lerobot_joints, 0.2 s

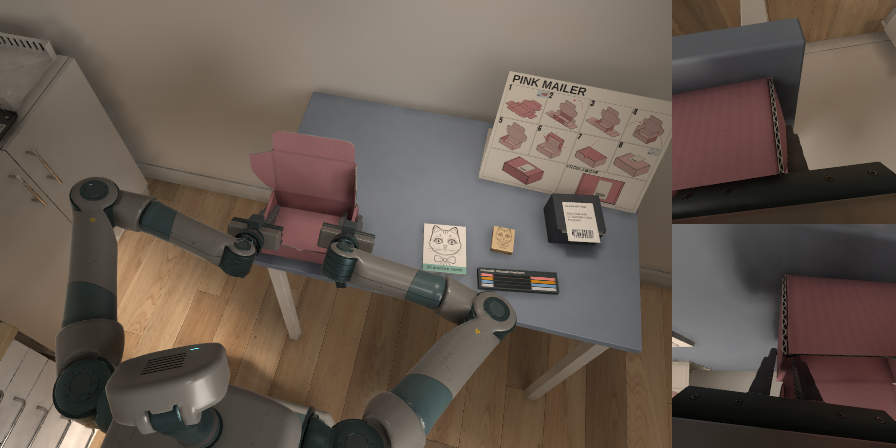R joints 69 34 -76 127 -155 93 -95, 664 -100 41, 79 8 -61, -1 99 11, 27. L joints 89 32 -106 130 -158 93 -76, 651 118 30, 85 2 -53, -1 100 3, 9. Torso joints 507. Base. Camera -22 -260 1207, 49 15 -86, 24 -97 -3
{"right_j1.pos": 69.2, "right_j2.pos": 33.7, "right_j3.pos": -75.7, "right_j4.pos": 126.8, "right_j5.pos": -155.1, "right_j6.pos": 92.6, "right_j7.pos": -95.1, "right_grip.pos": 21, "left_j1.pos": 88.7, "left_j2.pos": 32.1, "left_j3.pos": -105.8, "left_j4.pos": 129.8, "left_j5.pos": -158.1, "left_j6.pos": 92.6, "left_j7.pos": -76.0, "left_grip.pos": 7, "t1.pos": 507.0, "forward.pos": 0.0, "left.pos": 0.0, "turn_left.pos": 0.0}

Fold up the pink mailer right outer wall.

{"right_j1.pos": 69.5, "right_j2.pos": 32.2, "right_j3.pos": -78.9, "right_j4.pos": 127.1, "right_j5.pos": -159.1, "right_j6.pos": 95.9, "right_j7.pos": -96.2, "right_grip.pos": 21, "left_j1.pos": 88.2, "left_j2.pos": 31.6, "left_j3.pos": -107.2, "left_j4.pos": 129.9, "left_j5.pos": -161.2, "left_j6.pos": 93.8, "left_j7.pos": -75.9, "left_grip.pos": 0, "t1.pos": 506.6, "forward.pos": -0.1, "left.pos": 0.0, "turn_left.pos": 0.0}
